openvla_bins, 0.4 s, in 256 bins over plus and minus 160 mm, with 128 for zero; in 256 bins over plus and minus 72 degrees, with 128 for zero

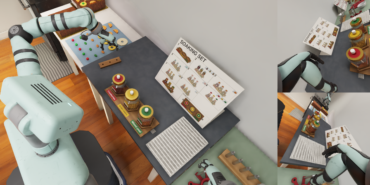R 240 309 630, -2 54 84, -9 -84 54, 67, tips 13 0 104, 20 79 106, 6 79 106. L -153 -234 931, -2 54 84, -100 -2 -1, 44, tips 13 0 104, 13 -78 105, 5 -36 62. Base. Camera 1745, 2 -54 -84

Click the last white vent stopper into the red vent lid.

128 128 128 128 128 128 211 128 128 128 128 128 128 128 128 128 128 127 128 128 128 128 140 128 128 128 128 128 128 128 128 128 128 128 128
